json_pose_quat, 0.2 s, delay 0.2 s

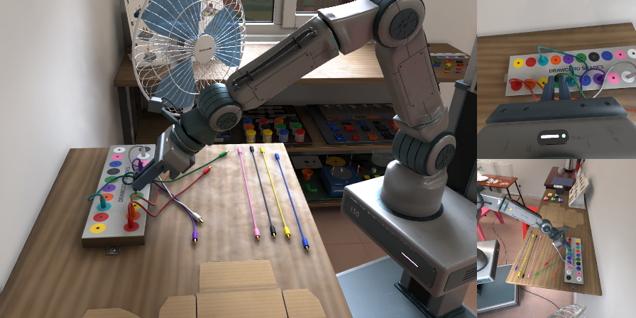R 717 -105 60, 67 -25 -70, -34 -94 1, 8. Camera 869 646 545, -38 -78 -50, -90 43 2
{"arm": {"position": [0.717, -0.105, 0.060], "rotation": [0.071, 0.910, -0.156, 0.378], "gripper": 0.008}}

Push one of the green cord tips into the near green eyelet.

{"arm": {"position": [0.717, -0.105, 0.050], "rotation": [0.072, 0.911, -0.156, 0.376], "gripper": 0.000}}
